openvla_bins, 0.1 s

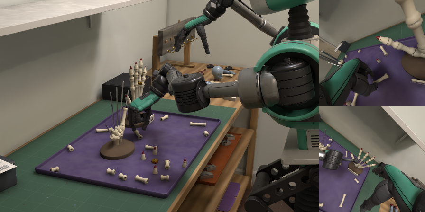R 121 -208 1767, -3 95 31, -94 -13 31, 96, tips 15 -12 123, 21 106 124, 4 106 125, -13 107 122, -28 104 102. L -72 75 1695, -3 95 31, 95 -7 31, 10, tips 15 -29 124, 15 -65 126, 6 -43 74, -10 -40 66, -21 -39 59. Base. Camera 644, 3 -95 -31

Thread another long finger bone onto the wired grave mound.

128 128 128 128 128 128 255 128 128 128 128 128 128 128 128 128 128 128 128 128 128 128 129 131 129 128 128 128 33 129 131 128 128 126 128 128 128 128 128 128 128 128 128 128 128 128 128
